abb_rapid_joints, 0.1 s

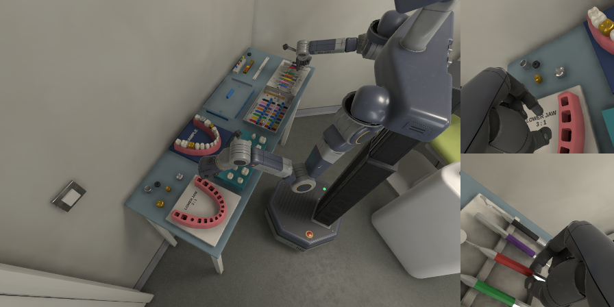R joints 81 59 -105 81 24 -82 108, 398 -526 45, 0 0 -100, -3 -100 0, 0, tips 15 36 124, 16 56 125, 6 44 70, -10 40 62, -21 40 56. L joints 45 24 -13 101 15 -88 -12, 475 415 174, 0 0 -100, -97 -26 0, 8, tips 15 -31 124, 15 -63 125, 6 -44 75, -10 -40 66, -21 -39 60. Torso joints 710. Base. Camera 201 781 1025, 25 -48 -84, -89 -46 0
T_ROB_R: MoveAbsJ [81.2,59.4,-104.6,81.0,23.9,-82.3,108.0], vmax, fine, tool0;
T_ROB_R: g_MoveTo 0.0;
T_ROB_R: Set_thumb [14.9,35.8,123.5];
T_ROB_R: Set_index [16.1,56.5,124.7];
T_ROB_R: Set_middle [6.2,44.0,70.1];
T_ROB_R: Set_ring [-9.8,40.0,61.7];
T_ROB_R: Set_little [-20.9,40.0,55.6];
T_ROB_L: MoveAbsJ [44.9,24.0,-13.4,100.7,14.9,-87.8,-11.8], vmax, fine, tool0;
T_ROB_L: g_MoveTo 7.8;
T_ROB_L: Set_thumb [14.9,-30.6,124.1];
T_ROB_L: Set_index [15.4,-63.0,125.3];
T_ROB_L: Set_middle [6.4,-43.9,74.8];
T_ROB_L: Set_ring [-10.0,-39.9,66.0];
T_ROB_L: Set_little [-21.5,-39.0,59.7];
Set_torso [709.8];
Set_base [0.0,0.0,0.0];

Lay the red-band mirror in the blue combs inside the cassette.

T_ROB_R: MoveAbsJ [81.6,60.0,-103.9,82.5,24.4,-83.6,107.4], vmax, fine, tool0;
T_ROB_R: Set_thumb [15.2,41.2,121.7];
T_ROB_R: Set_index [16.9,51.7,123.0];
T_ROB_R: Set_middle [6.2,44.0,67.1];
T_ROB_R: Set_ring [-9.8,40.0,58.7];
T_ROB_R: Set_little [-21.0,39.3,54.3];
T_ROB_L: g_MoveTo 8.2;
T_ROB_L: Set_thumb [14.8,-30.1,124.8];
T_ROB_L: Set_index [14.8,-63.5,125.5];
T_ROB_L: Set_middle [6.3,-43.8,74.8];
T_ROB_L: Set_little [-21.2,-39.1,59.8];
Set_base [0.1,0.1,0.0];
